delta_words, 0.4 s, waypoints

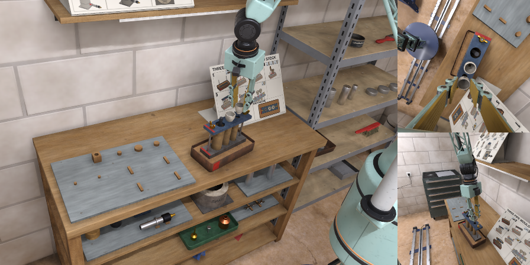R 246 710 1174, 13 98 17, -83 1 56, 39. Camera 947, 7 59 80, 99 -11 0

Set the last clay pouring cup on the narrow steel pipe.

R left 1 down 9 tipaway 0 close 10
